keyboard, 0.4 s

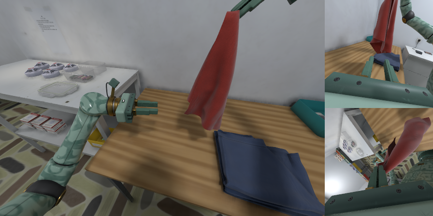R 170 -10 323, -70 71 12, 57 65 -50, 2. L -29 253 303, 99 10 6, 6 0 -100, 29. Base. Head 0 40. Camera 1264, 0 64 77, 100 0 0

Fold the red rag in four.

R> a9 f11 s12 q10 L> d3 f10 s20 e2
